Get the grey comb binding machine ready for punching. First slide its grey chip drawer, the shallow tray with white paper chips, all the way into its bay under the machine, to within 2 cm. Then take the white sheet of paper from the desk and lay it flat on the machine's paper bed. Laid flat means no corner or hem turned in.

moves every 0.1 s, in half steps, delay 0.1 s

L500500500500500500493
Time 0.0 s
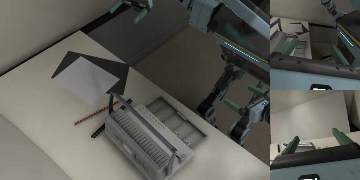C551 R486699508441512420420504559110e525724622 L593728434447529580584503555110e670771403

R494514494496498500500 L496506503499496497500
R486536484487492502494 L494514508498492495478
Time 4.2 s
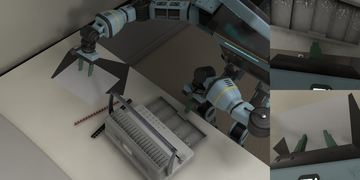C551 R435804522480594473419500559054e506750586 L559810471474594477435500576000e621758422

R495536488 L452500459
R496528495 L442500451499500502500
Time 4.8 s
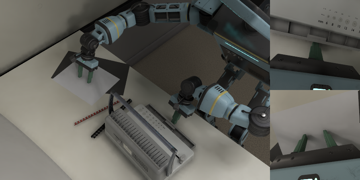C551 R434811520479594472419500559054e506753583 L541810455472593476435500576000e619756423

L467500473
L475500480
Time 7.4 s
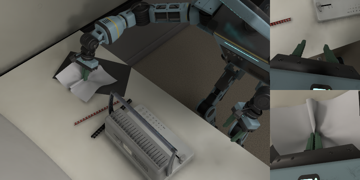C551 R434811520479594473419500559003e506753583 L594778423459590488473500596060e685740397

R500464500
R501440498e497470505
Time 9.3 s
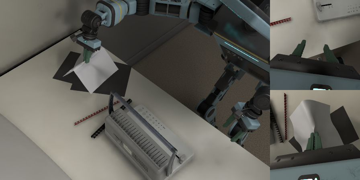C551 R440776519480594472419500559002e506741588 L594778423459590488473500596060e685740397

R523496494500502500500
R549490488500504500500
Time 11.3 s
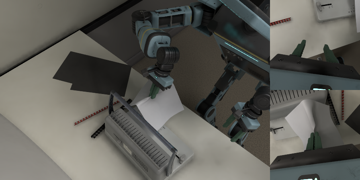C551 R522773459474594478434500575002e508738543 L594778423459590488473500596060e685740397

R535548451
R521558468
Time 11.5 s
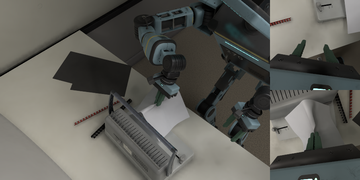C551 R527778453474594478435500576002e510740536 L594778423459590488473500596060e685740397

R513562480
R507564486
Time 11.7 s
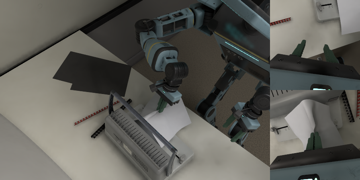C551 R528783451474594478435500576002e511742535 L594778423459590488473500596060e685740397

R507566488
R505564487
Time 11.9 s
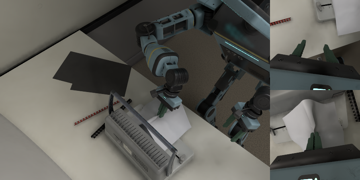C551 R529792449474594478435500576002e512747533 L594778423459590488473500596060e686740397

R497552485
R489536483
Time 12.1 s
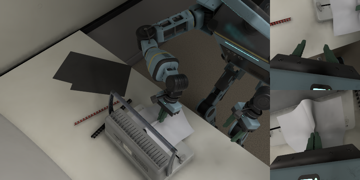C551 R529798448475594478435500576002e513750532 L594778423459590488473500596060e686740397

R489526487
R495520493
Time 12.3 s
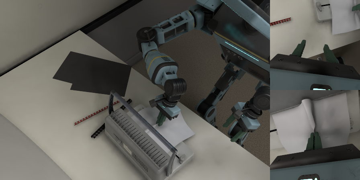C551 R528801446475594477435501576002e513752531 L594778423459590488473500596060e686740397

R498514499
hold
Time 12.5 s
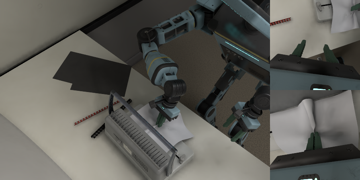C551 R528801446474594477435501576002e514752531 L594777423459590488473500596060e686740397

hold
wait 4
R497514501502500501509
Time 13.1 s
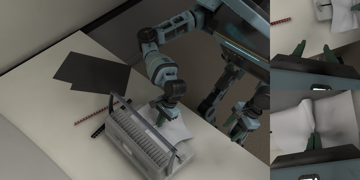C551 R528801446474594477435501576002e514752531 L594778423459590488473500596060e686740397

R497510501
R497508501500500500513
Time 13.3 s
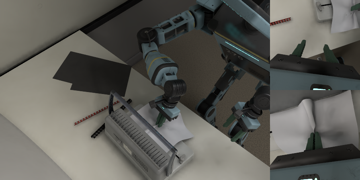C551 R528801446474594477435500576011e514752531 L594778423459590488473500596060e686740397

R498506499
R500506500501500498511
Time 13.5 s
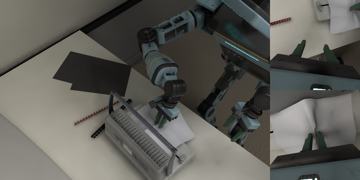C551 R527801446474594477435500576023e513752531 L594778423459590488473500596060e686740397

hold
R500508500502500501511
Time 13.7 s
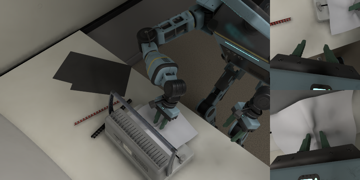C551 R527801446474594477435501576033e513752531 L594778423459590488473500596060e686740397

R499506502
R501506503502500501512
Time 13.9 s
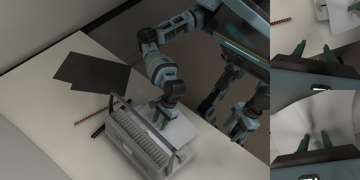C551 R527801446474594477435500576044e514752531 L594778423459590488473500596060e686740397

hold
R500508500
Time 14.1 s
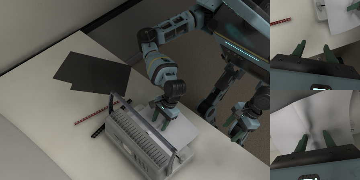C551 R527801446474594477435500576056e514752531 L594778423459590488473500596060e686740397

hold
hold
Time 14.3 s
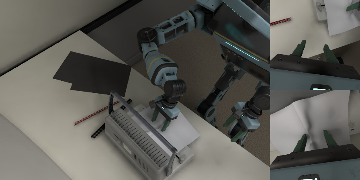C551 R527801446474594477435500576056e514752531 L594778423459590488473500596060e686740397

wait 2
R498508504501500498504
R497510505499500497509
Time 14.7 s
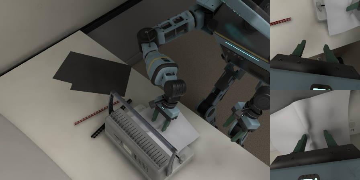C551 R527801446474594477435501576057e513752532 L594778423459590488473500596060e686740397

R497510505
R497510505500500500505
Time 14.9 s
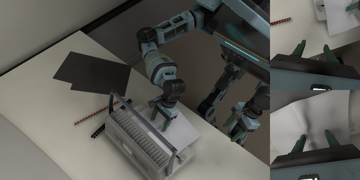C551 R527801446475594476435502576065e513752532 L594778423459590488473500596060e686740397

R496510507
R495510509501500498505
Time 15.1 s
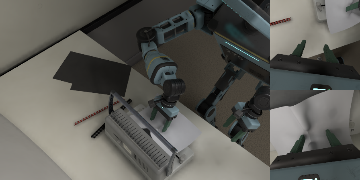C551 R527801446475594476435502576069e513752533 L594778423459590488473500596060e686740397

R494510506
R494510506
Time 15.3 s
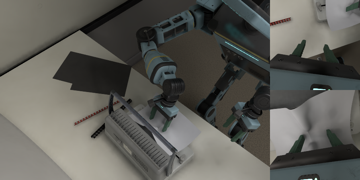C551 R526801447475594476435502576074e513752533 L594778423459590488473500596060e686740397

hold
hold
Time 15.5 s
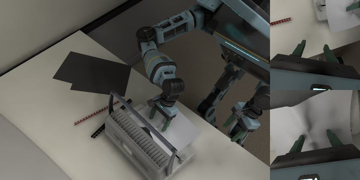C551 R526801447475594476435502576074e512752534 L594778423459590488473500596060e686740397

hold
hold
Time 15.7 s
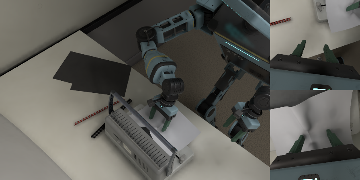C551 R526801447475594476435502576074e512752534 L594778423459590488473500596060e686740397

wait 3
R498484504e495484502
R498458504
R499432502
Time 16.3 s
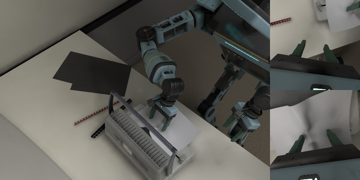C551 R526799448475594476435502576074e512749534 L594778423459590488473500596060e685740397

R498424504
R489430521500496500500
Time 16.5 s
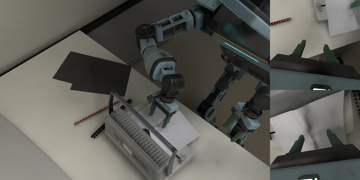C551 R526793448475594476435502576074e511747534 L594778423459590488473500596060e685740397

R478442542500490500500
R465464570497486501500
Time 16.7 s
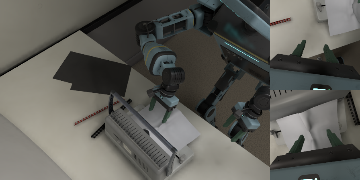C551 R525785450475594476434502575074e510744536 L594778423459590488473500596060e685740397

R458484588496482503500
R451492596496480503500
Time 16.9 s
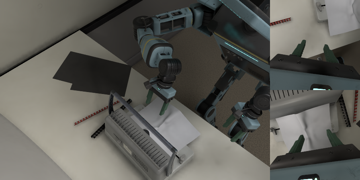C551 R520780459476593473429502570074e506742550 L594778423459590488473500596060e685740397

R451494596499480502500e485496619
R452494595499480502500e493494623
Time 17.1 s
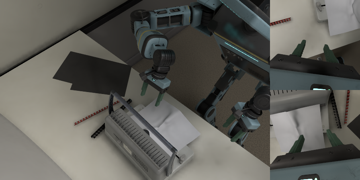C551 R514779470477592470423502564074e504742564 L594778423459590488473500596060e685740397

R454494596497480501500e505496618
R453496597497480501500
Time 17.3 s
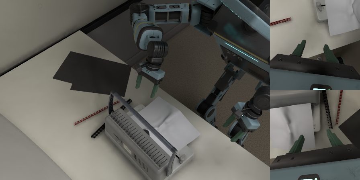C551 R509779480478592467419501558074e504742577 L594778423459590488473500596060e685740397

R454496596497480501500
R454494591499482502500
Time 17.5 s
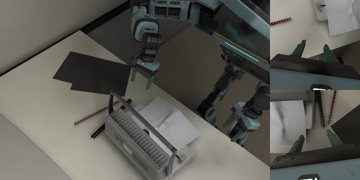C551 R503778491480591465414501552074e507742590 L594778423459590488473500596060e685740397

R459494582498484504500
R469496563499486502500
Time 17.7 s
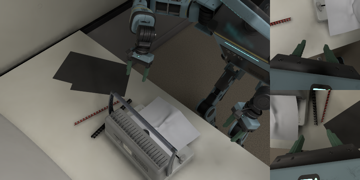C551 R500778499481591463412501547074e508741596 L594778423459590488473500596060e686740397

R482498538500492500500
R492498516
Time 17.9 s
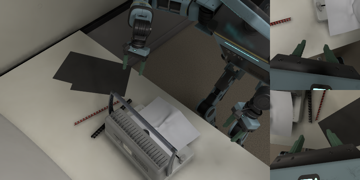C551 R495777507482591462409500542074e513741605 L594778423459590488473500596060e685740397

R498500504500500500500
hold
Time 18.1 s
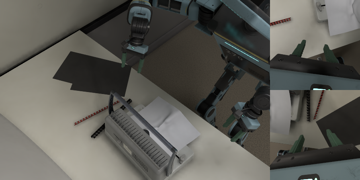C551 R495777508483591462409500541074e513741606 L594778423459590488473500596060e685740397

hold
R509502482500504500497
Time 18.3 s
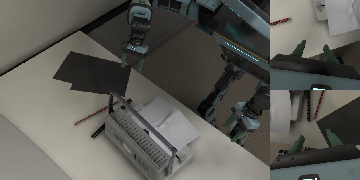C551 R495777508483591462409500541074e513741606 L594778423459590488473500596060e685740397

R521502461501508498490
R532504435503512499500
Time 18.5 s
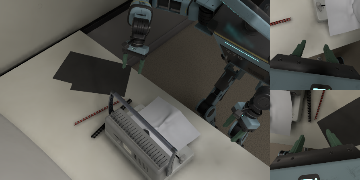C551 R497777504482591462410501544064e511741602 L594778423459590488473500596060e685740397

R541506418503516499493e467500408
R549506408503518499500
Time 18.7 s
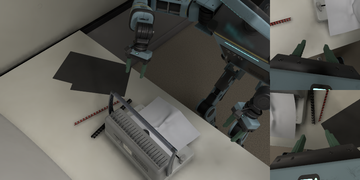C551 R502778495481591464413501549057e507742592 L594778423459590488473500596060e685740397

R551506407503518499493
R550508409504518497500
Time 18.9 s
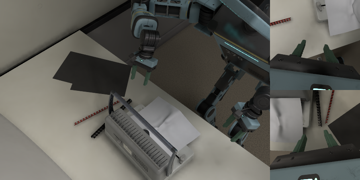C551 R508779485479592467416501555050e505742579 L594778423459590488473500596060e685740397

R550506406504520497493
R550504406503520499500e504496382
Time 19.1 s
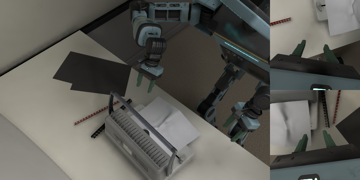C551 R513779475478593470421501561043e504743566 L594778423459590488473500596060e685740397

R552506406503518499493e514494380
R550506409503518499500e523496383
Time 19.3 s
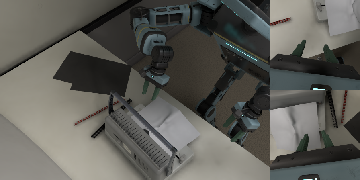C551 R519780465477593472425501567036e505742552 L594778423459590488473500596060e685740397

R550508411503518499496e530498392
R542520420501516498500
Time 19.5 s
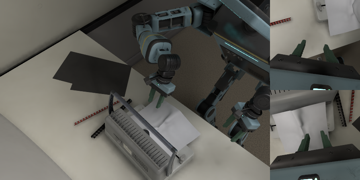C551 R525781455475594475430501572032e509741540 L594778423459590488473500596060e685740397

R532536435501512498500
R516552461500506500500
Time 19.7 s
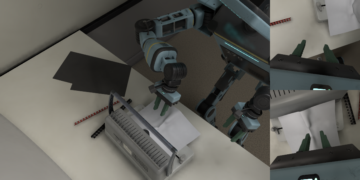C551 R528783449475594477433501574032e510742535 L594778423459590488473500596060e685740397

R504560480
R498558490
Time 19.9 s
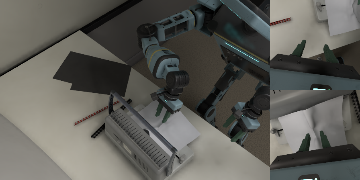C551 R529791445475594477435501576032e513746530 L594778423459590488473500596060e685740397

R498554495
R499542497
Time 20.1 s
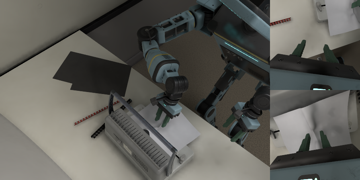C551 R529796444475594477435501576032e514748529 L594778423459590488473500596060e685740397

R500532500
R499526502
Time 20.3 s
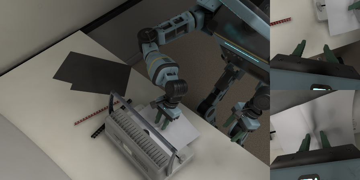C551 R529801444475594477434501575032e514751530 L594778423459590488473500596060e685740397

R499526502500500500506
R499524502
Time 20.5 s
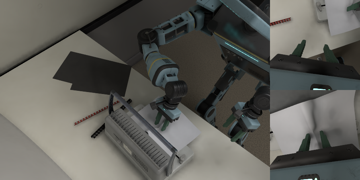C551 R529801444474594476434502575033e514752530 L594777423459590488473500596060e685740397

hold
hold
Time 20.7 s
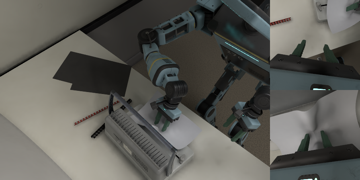C551 R529801444474594476434502575037e514752530 L594778423459590488473500596060e685740397

R498524504503500499508
hold
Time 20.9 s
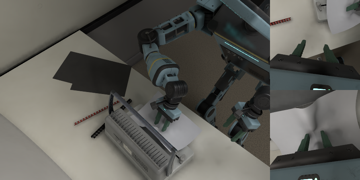C551 R529801444474594476434502575043e514752530 L594778423459590488473500596060e685740397

R498522504503500499508
R499524502
